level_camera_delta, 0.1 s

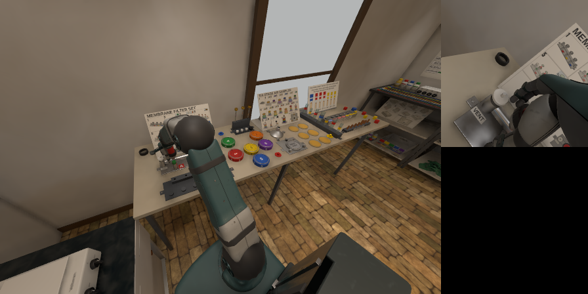R -319 608 621, 1 100 -1, -59 1 81, 62, tips 16 9 125, 23 86 125, 7 86 126. Base. Head -38 41. Camera 709, 0 65 76, 100 0 0

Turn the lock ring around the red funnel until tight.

R518500531496506497501t499499500i500500500m499499500 B500500500
